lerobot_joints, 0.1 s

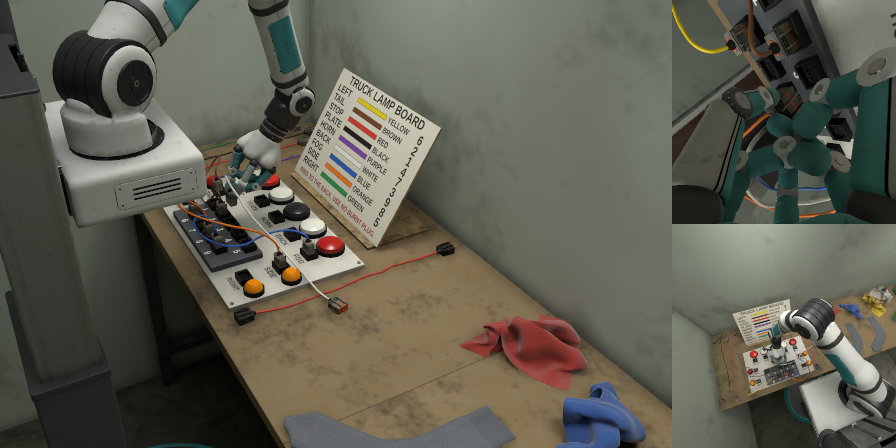R joints -29 56 104 27 53 92, 341 262 119, -58 8 -81, 3 -99 -13, 15, tips 0 -21 151, 25 -10 108, -4 -6 133, -6 17 144, 20 6 93. Torso joints 876. Base. Camera -124 -1027 894, 41 73 -54, 87 -49 1
{"j1.pos": -29.2, "j2.pos": 55.6, "j3.pos": 104.5, "j4.pos": 26.7, "j5.pos": 52.8, "j6.pos": 92.4, "grip.pos": 9, "thumb_x.pos": 0.0, "thumb_y.pos": -20.8, "thumb_z.pos": 150.6, "index_x.pos": 25.2, "index_y.pos": -9.6, "index_z.pos": 108.1, "middle_x.pos": -4.3, "middle_y.pos": -5.6, "middle_z.pos": 133.3, "ring_x.pos": -5.5, "ring_y.pos": 17.3, "ring_z.pos": 144.0, "little_x.pos": 19.9, "little_y.pos": 6.3, "little_z.pos": 92.9, "t1.pos": 876.4, "forward.pos": 0.0, "left.pos": 0.0, "turn_left.pos": 0.0}

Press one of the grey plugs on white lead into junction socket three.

{"j1.pos": -29.7, "j2.pos": 59.2, "j3.pos": 103.6, "j4.pos": 28.3, "j5.pos": 50.1, "j6.pos": 90.7, "grip.pos": 0, "thumb_x.pos": 0.0, "thumb_y.pos": -0.3, "thumb_z.pos": 139.7, "index_x.pos": 25.1, "index_y.pos": -9.6, "index_z.pos": 108.1, "middle_x.pos": -4.2, "middle_y.pos": -5.2, "middle_z.pos": 132.6, "ring_x.pos": -1.7, "ring_y.pos": -3.7, "ring_z.pos": 132.7, "little_x.pos": 19.3, "little_y.pos": 6.6, "little_z.pos": 93.8, "t1.pos": 876.6, "forward.pos": 0.0, "left.pos": -0.1, "turn_left.pos": 0.0}
